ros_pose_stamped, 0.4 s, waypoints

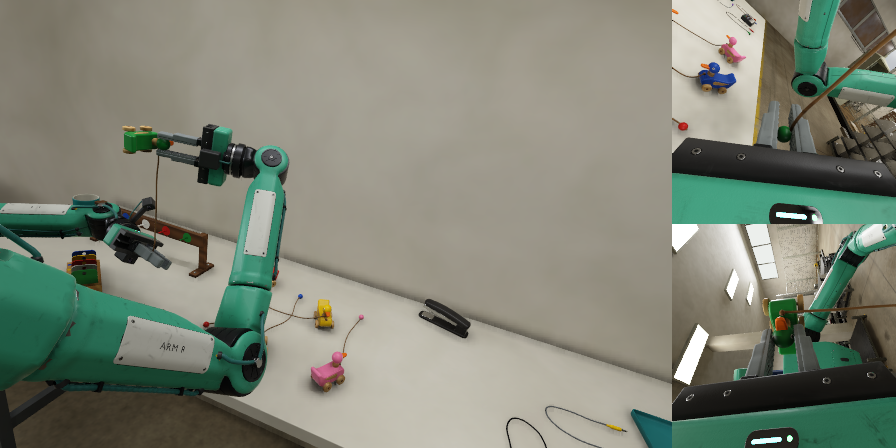R 535 -84 1293, -40 91 7, -1 8 -100, 23. L 522 -87 1038, -20 -97 -12, -84 11 53, 12. Camera -38 -616 1451, 90 25 -35, 33 -93 17
right_pose: {position: {x: 0.5346, y: -0.0844, z: 1.2927}, orientation: {x: -0.665, y: -0.147, z: 0.140, w: 0.719}}
right_gripper: {position: 0.0231}
left_pose: {position: {x: 0.5223, y: -0.0871, z: 1.0379}, orientation: {x: 0.616, y: -0.426, z: 0.257, w: 0.611}}
left_gripper: {position: 0.0125}

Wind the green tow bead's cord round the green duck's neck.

right_pose: {position: {x: 0.5336, y: -0.0843, z: 1.2932}, orientation: {x: -0.665, y: -0.147, z: 0.139, w: 0.719}}
right_gripper: {position: 0.0000}
left_pose: {position: {x: 0.4268, y: -0.1147, z: 1.0762}, orientation: {x: 0.674, y: -0.330, z: 0.160, w: 0.641}}
left_gripper: {position: 0.0003}
